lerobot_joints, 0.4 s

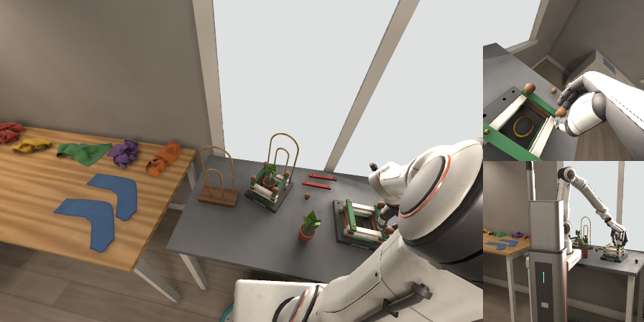R joints 37 2 133 -67 46 90, 362 -356 142, -1 0 -100, -11 -99 0, 29, tips 21 41 177, 34 92 178, 9 92 178, -14 57 94, -31 56 85. Torso joints 502. Base. Camera 22 159 792, 71 3 -70, 4 -100 0
{"j1.pos": 36.6, "j2.pos": 2.0, "j3.pos": 132.6, "j4.pos": -67.3, "j5.pos": 46.0, "j6.pos": 90.0, "grip.pos": 22, "thumb_x.pos": 21.1, "thumb_y.pos": 41.4, "thumb_z.pos": 176.8, "index_x.pos": 33.7, "index_y.pos": 92.1, "index_z.pos": 177.9, "middle_x.pos": 9.1, "middle_y.pos": 91.9, "middle_z.pos": 177.8, "ring_x.pos": -14.3, "ring_y.pos": 56.7, "ring_z.pos": 94.1, "little_x.pos": -30.6, "little_y.pos": 55.7, "little_z.pos": 84.7, "t1.pos": 501.9, "forward.pos": 0.0, "left.pos": 0.0, "turn_left.pos": 0.0}

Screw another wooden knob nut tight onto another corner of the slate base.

{"j1.pos": 43.0, "j2.pos": -3.2, "j3.pos": 138.5, "j4.pos": -64.8, "j5.pos": 26.0, "j6.pos": 76.3, "grip.pos": 22, "thumb_x.pos": 21.3, "thumb_y.pos": 41.5, "thumb_z.pos": 176.8, "index_x.pos": 33.7, "index_y.pos": 92.0, "index_z.pos": 177.9, "middle_x.pos": 9.1, "middle_y.pos": 91.9, "middle_z.pos": 177.5, "ring_x.pos": -14.4, "ring_y.pos": 56.7, "ring_z.pos": 94.2, "little_x.pos": -30.4, "little_y.pos": 55.8, "little_z.pos": 84.7, "t1.pos": 501.9, "forward.pos": 0.1, "left.pos": 0.0, "turn_left.pos": 0.0}
